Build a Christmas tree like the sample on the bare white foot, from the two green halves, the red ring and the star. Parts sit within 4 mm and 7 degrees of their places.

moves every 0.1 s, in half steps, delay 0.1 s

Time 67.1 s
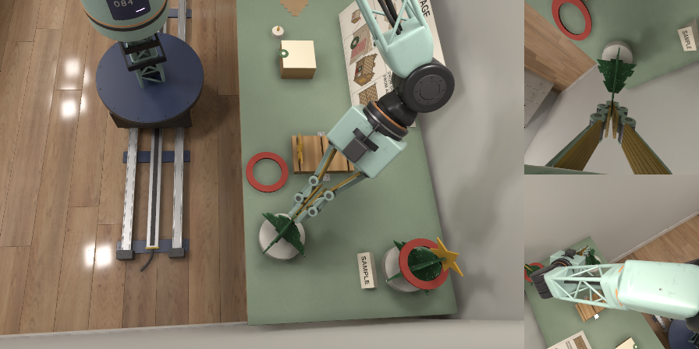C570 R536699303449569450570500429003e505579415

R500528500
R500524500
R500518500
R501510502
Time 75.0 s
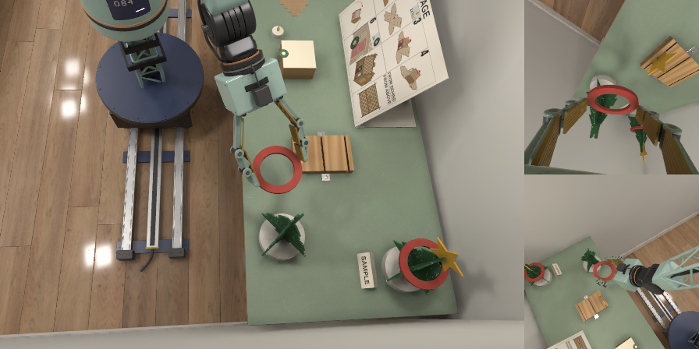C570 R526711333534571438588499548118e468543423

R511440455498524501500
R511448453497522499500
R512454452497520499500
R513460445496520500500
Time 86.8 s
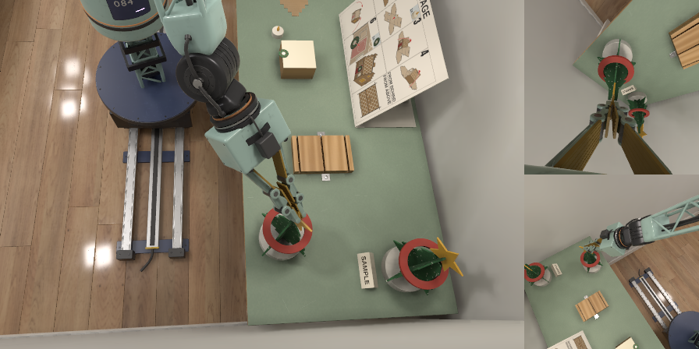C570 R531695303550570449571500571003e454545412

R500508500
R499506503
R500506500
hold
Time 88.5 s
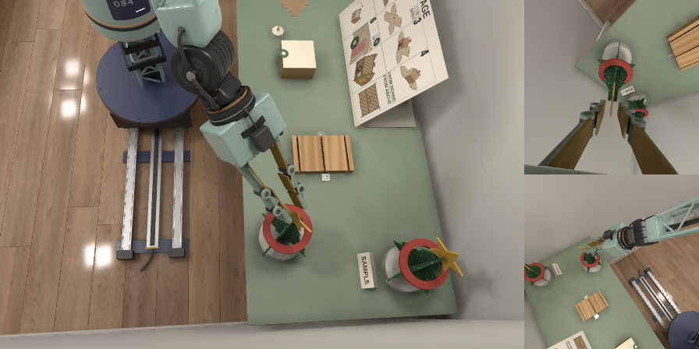C570 R528692306550570449571501570032e453543414

R457430542
R461434537
R473448529
R481462520
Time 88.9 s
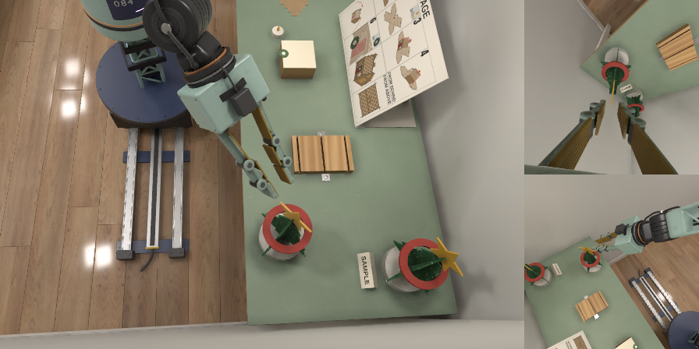C570 R519678314550569448571501570032e444532427

R490480510
R496494505
hold
hold
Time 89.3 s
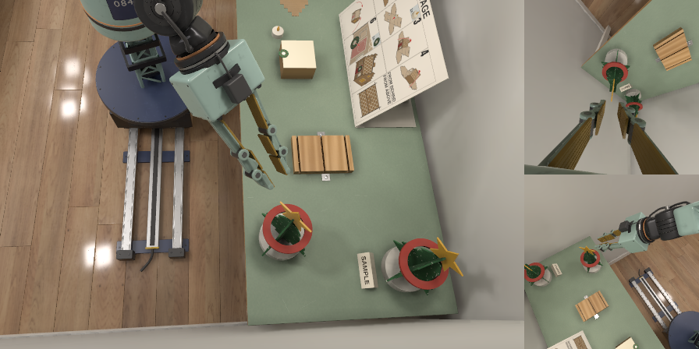C570 R518674316550570449571501571032e441528432

hold
hold
hold
hold
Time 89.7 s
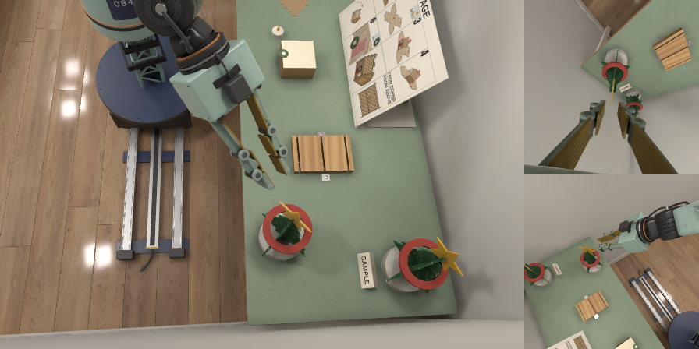C570 R517674316550570449571500571032e441528431

hold
hold
hold
hold
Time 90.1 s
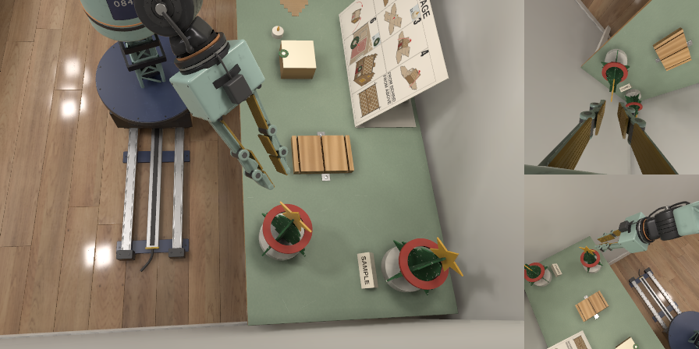C570 R517674316550570449571500571032e441528431

done
